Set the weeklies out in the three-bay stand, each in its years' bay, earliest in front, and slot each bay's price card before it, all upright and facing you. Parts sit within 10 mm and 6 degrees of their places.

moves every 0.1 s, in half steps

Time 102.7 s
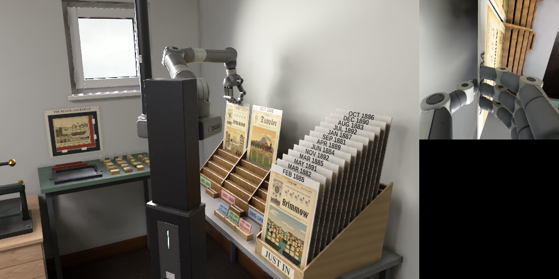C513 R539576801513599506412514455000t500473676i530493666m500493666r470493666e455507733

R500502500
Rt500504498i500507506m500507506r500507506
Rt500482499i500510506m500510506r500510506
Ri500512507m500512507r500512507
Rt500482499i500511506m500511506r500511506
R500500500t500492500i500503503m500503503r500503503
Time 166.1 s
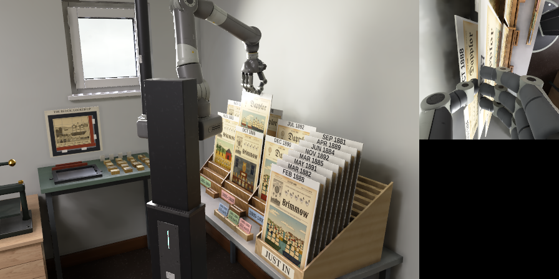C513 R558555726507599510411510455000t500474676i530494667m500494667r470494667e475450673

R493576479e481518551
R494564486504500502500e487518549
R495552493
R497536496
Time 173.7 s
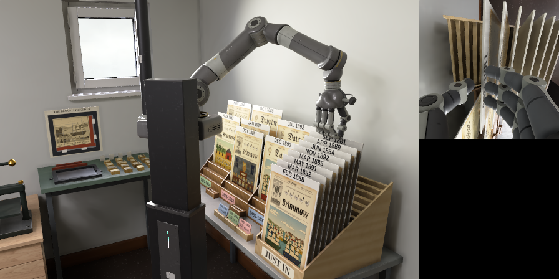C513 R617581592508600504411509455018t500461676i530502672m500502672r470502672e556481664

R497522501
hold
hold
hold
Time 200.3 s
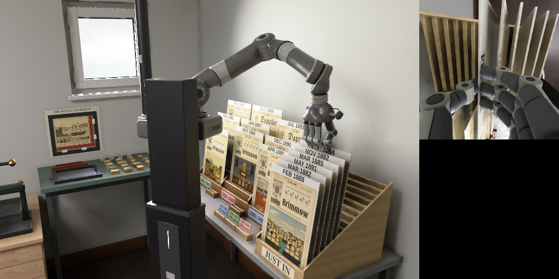C513 R604592586508600504411509455000t500474675i530494668m500494668r470494668e565497672

R507460504
R507442504e487478504
R506430505e482474504
R508418506e478468500
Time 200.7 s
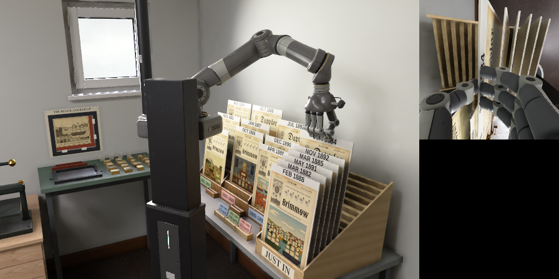C513 R606580586508600504411509455000t500474675i530494668m500494668r470494667e562492673

R511408505
R513394504
R518380504
R519374507499500502500
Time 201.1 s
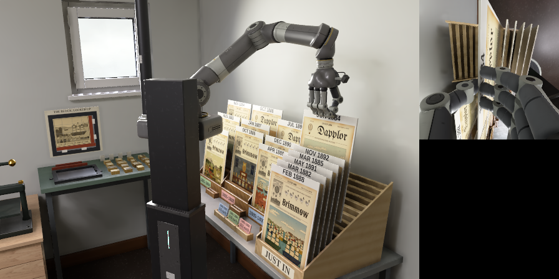C513 R609557588508600504411509455000t500474675i530494668m500494668r470493667e555483671

R520372510
R518372518501500503500
R514374525e475466479
R504380540
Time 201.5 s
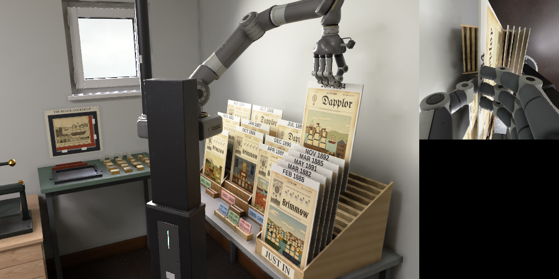C513 R613529591507600503411507455000t500474675i530494668m500493668r470493667e549474667

R496390558
R481406582499500502500
R471426599
R463448609e443482561
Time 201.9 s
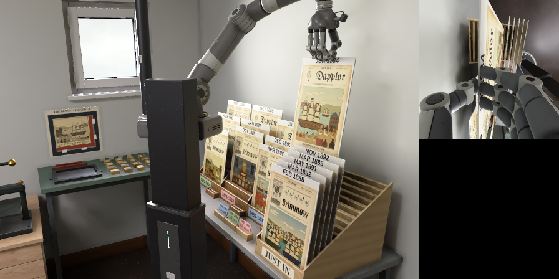C513 R610510605506600502411507455000t500474675i530494668m500493668r470493667e537466673

R459464609e444490568
R458474606e439492568
R458480606504498502500
R457486608504498500500
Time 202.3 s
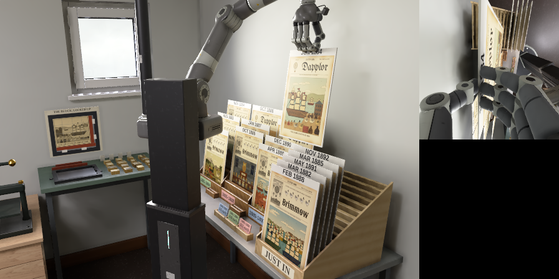C513 R600501631507600502411507455000t500474675i530493668m500493668r470493667e523465688

R457488613
R456490619503500499500
R454490623
R454490624502500501500
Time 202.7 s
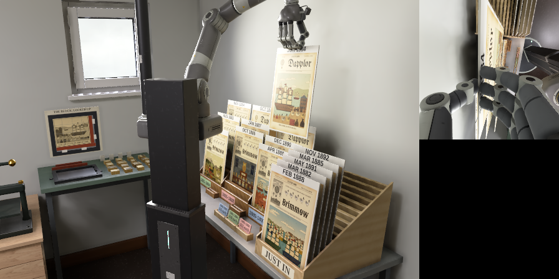C513 R591498657509600503411510455000t500474675i530494668m500493668r470493667e507467703

R454492623502500501500
R454494623
R454494624503498499500
R452492623e424510522
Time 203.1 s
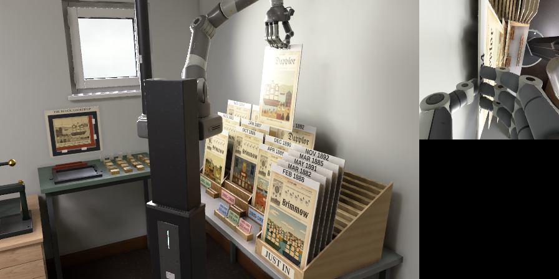C513 R581496683511599504411511455000t500473675i530493668m500493668r470493667e493473715

R451492625e423500506
R452490623504500502500e429498498
R453492622e435496492
R454492623503500499500e443500494
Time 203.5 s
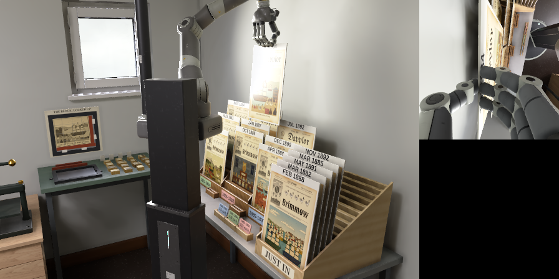C513 R570494710511599505411512456000t500474675i530493668m500493668r470493667e477474715

R454492623e453502496
R453492622504498497500e462508504
R454496620504498497500e469512504
R453500622504500497500e479514507
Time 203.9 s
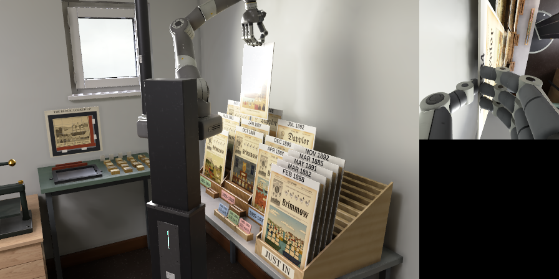C513 R560493738513599506412514455000t500473675i530493668m500493668r470493667e468475716

R454498620e486510506
R454500620504500497500e495516515
R454502620e504514515
R453504622e513512513
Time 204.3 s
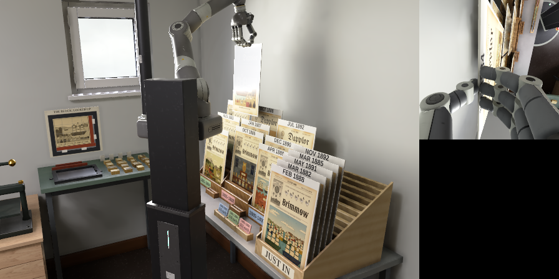C513 R549493764515599507412516456000t500473675i530493668m500493668r470493667e467478719

R454502620504498497500e522510513
R456504615e532518521
R461504606504500497500e541524525
R470508588504500497500e538518519
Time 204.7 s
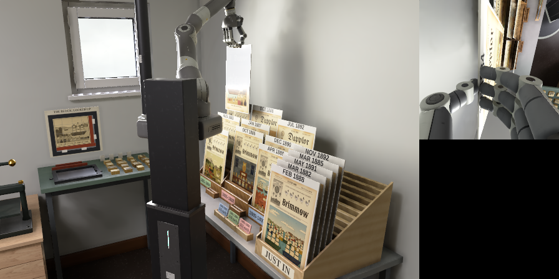C513 R539494790517598507412518456000t500473675i530493668m500493668r470493667e474482723

R478510563504498497500e524512510
R487506536e513512504
R496502513503500499500e504508502
hold
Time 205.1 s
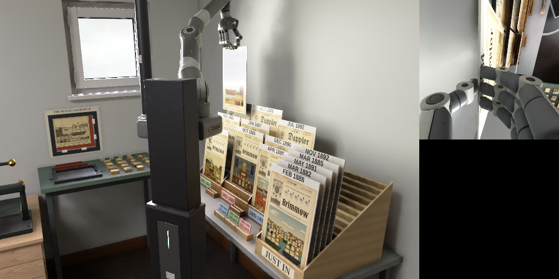C513 R535496799519598509413520456000t500473675i530493668m500493668r470493667e478484725

hold
hold
hold
R501518498
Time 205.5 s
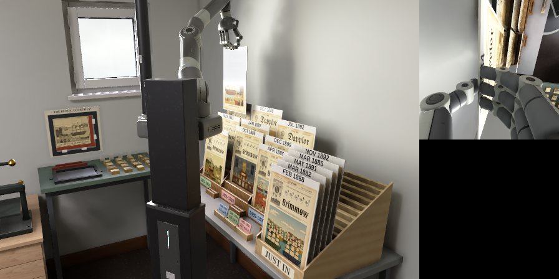C513 R535496799518598509413521456000t500473675i530493668m500493668r470493667e478484725

R501544498501500503500
R497574501497500505500
R497592501496500507500
R500604500496500507500
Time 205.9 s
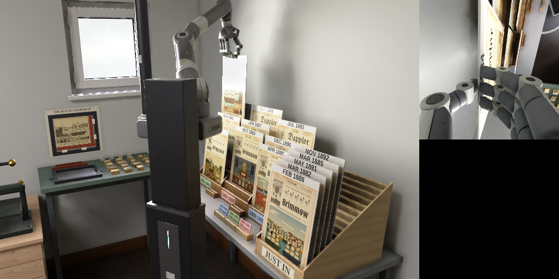C513 R535511799515599508412517456000t500473675i530493668m500493668r470493667e469490728

R497606501496500504500
R488604505493500501500
R480602508491500500500
R479598512491500500500
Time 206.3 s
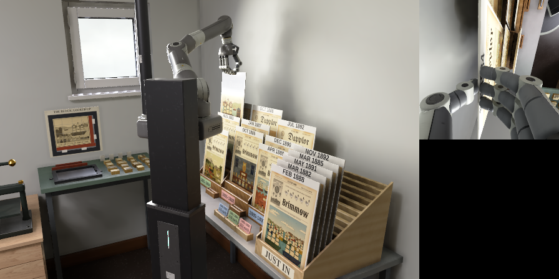C513 R533532800512599504412513455000t500473675i530493668m500493668r470493667e459502733

R481590511492500498500
R484580505494500499500
R486572502496500500500
R488558501e482546509
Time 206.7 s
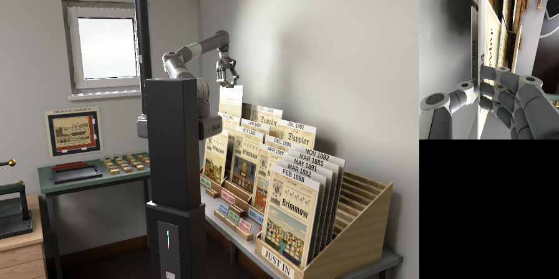C513 R529553802513599498412510454000t500473675i530493668m500493668r470493667e454514736

R492546498e485540508
R494530499e487524503
R494518504501500498500e489512499
R491508509502500496500e493512501
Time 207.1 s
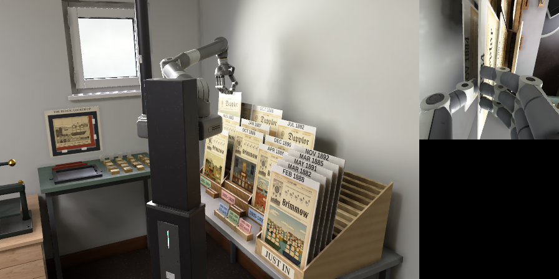C513 R527561802513599498412511454000t500473675i530493668m500493668r470493667e451520737

R489504513502500496500
R495510511502500496500
R503518504503500495500
R505522498504500496500
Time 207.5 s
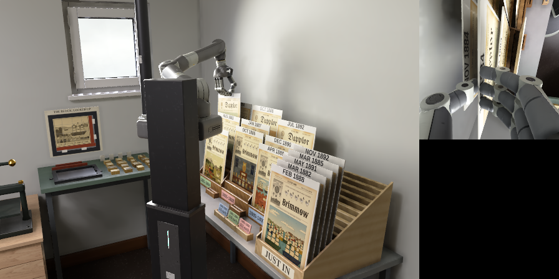C513 R526564804516599500412514454000t500473675i530493667m500493668r470494667e449524737

R504526496504500496500
R504528491505500498500
R506530487504500500500
R506530483504500500500
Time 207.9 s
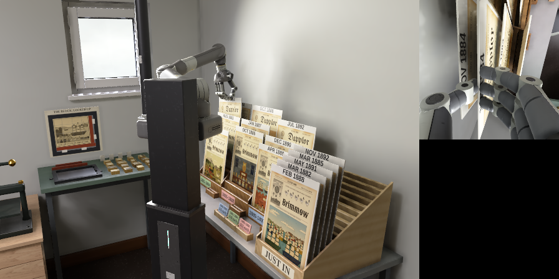C513 R527571803518598503412517455000t500473675i530493667m500493668r470493667e445530736

R504532482504500500500
R500532482504500502500
R500530482504500502500
R500530482504500500500
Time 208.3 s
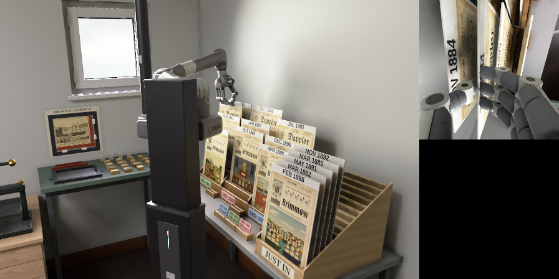C513 R528578799516598506412517455000t500473675i530493667m500493667r470493667e442534735

R499530484
R499528484502500501500
R500524487502500501500
R500512491502500501500
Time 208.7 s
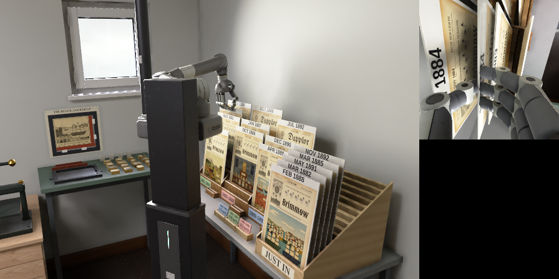C513 R528584796516598508412518456000t500473675i530493667m500493667r470493667e439538734

R500502496
hold
hold
Rt500484500i500507506m500507506r500507506
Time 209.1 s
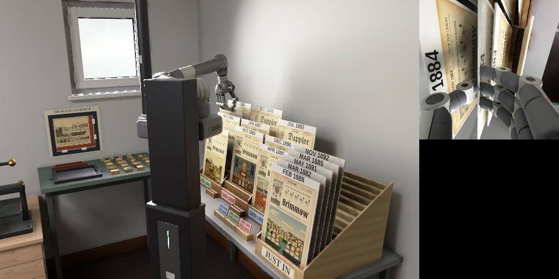C513 R528585795516598508412517456000t500473675i530493667m500493667r470493667e438538734

Rt500481499i500509506m500509506r500509506
Ri500512507m500512507r500512507
R500500500t500487500i500508505m500508505r500508505
Rt500499501i500502501m500502501r500502501
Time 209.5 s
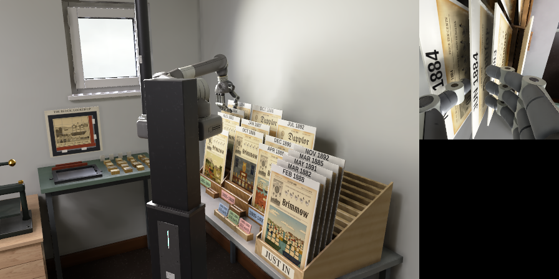C513 R528585795516598508412518456024t500456675i530503674m500503674r470503674e438538734

Rt500504501i500498498m500498498r500498498
Rt500507501
Rm500498498
hold
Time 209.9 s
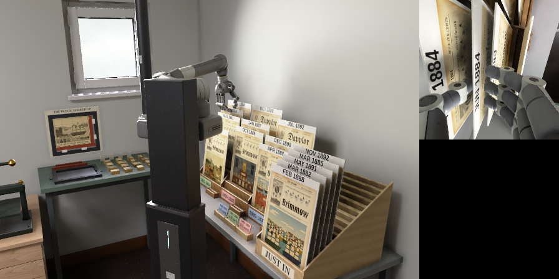C513 R528585795516598508412518456017t500461676i530501672m500501672r470501672e438538734

hold
hold
R502482501
R504466500
R510462489499500502500
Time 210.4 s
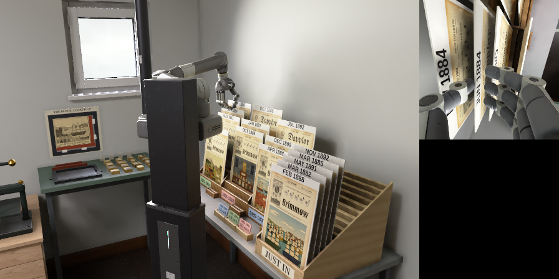C513 R528580795516598508412517456016t500462676i530501672m500501672r470501672e439536734

R514470471
R521476444499500502500e497478496
R529480420499500502500e489472490
R534482401499500502500m500501500e490462488
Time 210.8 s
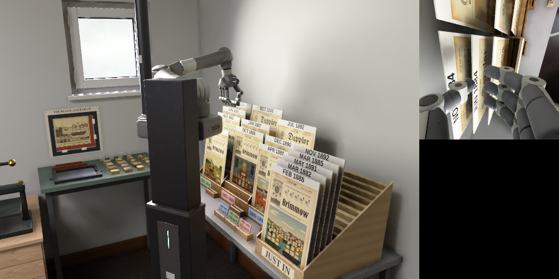C513 R533575782514599508412516455016t500462676i530501672m500501672r470501672e438529733

R539484385e496458489
R541484382496500503500e502458492
R541486382
R543486383
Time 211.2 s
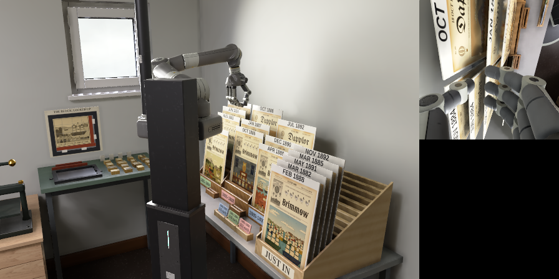C513 R542572756513599507412514455017t500462676i530501672m500502672r470501672e438520731

R542486380497500501500
R542488380
R544490381497502501500
R544492381496502503500
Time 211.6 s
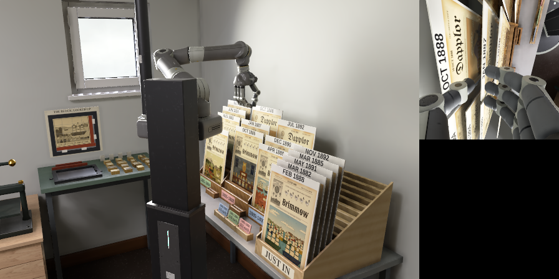C513 R551569729511599507411513455017t500462676i530501672m500502672r470501672e444509730

R543494378
R542496380497500501500
R542496380
R544496381
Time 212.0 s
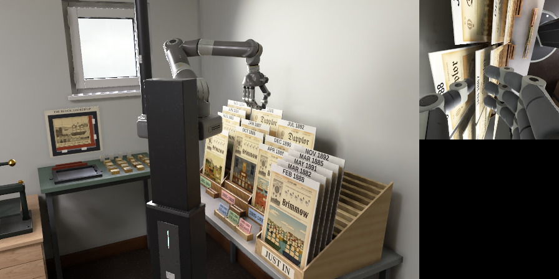C513 R559569706510599506411512455017t500462676i530501672m500502672r470501672e458497730

R544496381
R545498379497500501500
R543498378
R542500380
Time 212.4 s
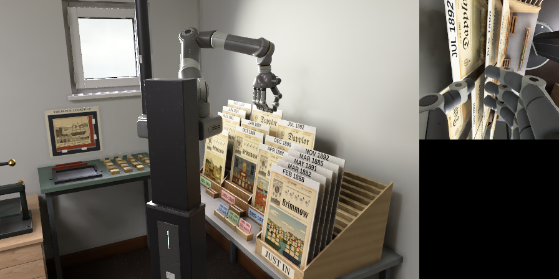C513 R570568677509599506411511455017t500462676i530501672m500502672r470501672e478485726

R542500380e598454460
R542500380e601454450
R544500381e601460445
R546498382496502498500e597468439
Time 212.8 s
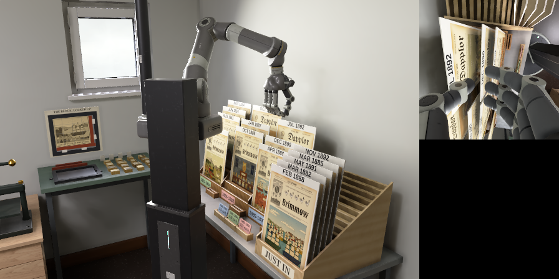C513 R579569651509599506411511455017t500462676i530501672m500502672r470501672e501475715

R542496385
R540498388
R538500392498500499500e574474419
R537504395e570482419
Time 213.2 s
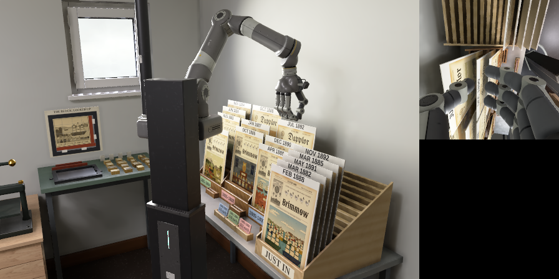C513 R586569630508599506411510455017t500462676i530501672m500502672r470501672e520469697

R536508397e571498430
R534514401e586524449
R535524399497502501500e594538451
R535534394e588538436
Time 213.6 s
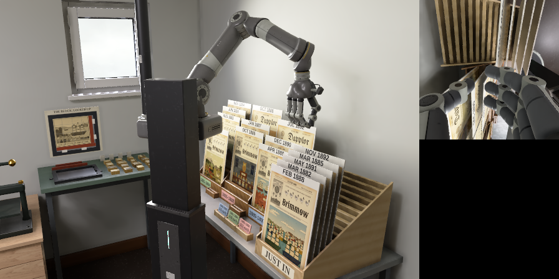C513 R594573605507600505411509455017t500462676i530501672m500502672r470501672e539472683

R531544393498500499500e580538426
R527552397
R518560419
R509562446
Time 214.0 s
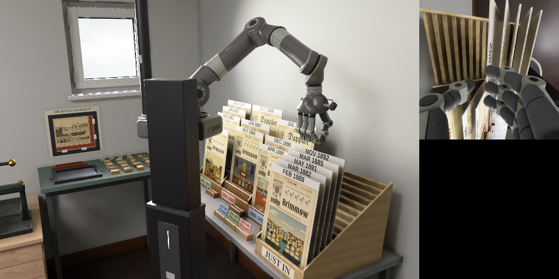C513 R599585585507600505411509455017t500462676i530501672m500502672r470501672e555481667

R504554475
R499544493
R498536499
R498528499
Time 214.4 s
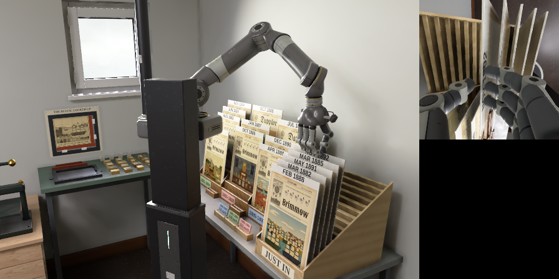C513 R599594583508600505411509455017t500462676i530501672m500502672r470501672e560486664

R498516499
hold
hold
hold
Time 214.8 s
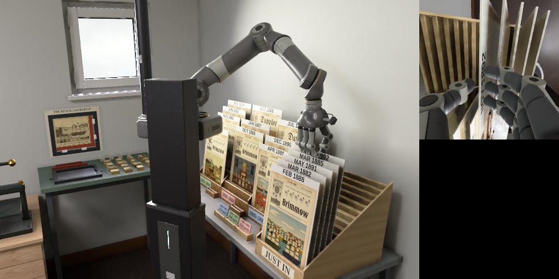C513 R598596583508600504411509455017t500462676i530501672m500502672r470501672e560487664

Rt500511500i500493494m500493494r500493494
Rt500521498i500486491m500485491r500486491
Rt500525494i500487491m500486491r500486491
Rt500525492i500486490m500487490r500487490
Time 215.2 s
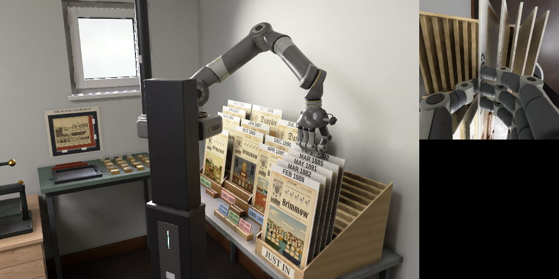C513 R598596582508600504411509455000t500473676i530494667m500494666r470494666e560487664

Rt500527489i500486490m500486490r500486490
Rt500528489
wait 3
R504482502
R507462504
R507446504
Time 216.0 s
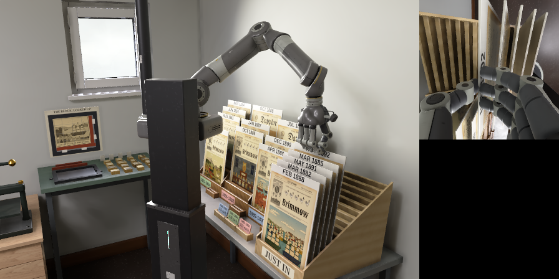C513 R599592583508600504411509455000t500474676i530494667m500494666r470494667e559485664

R505436503
R507426504
R508420506
R508410515499500502500
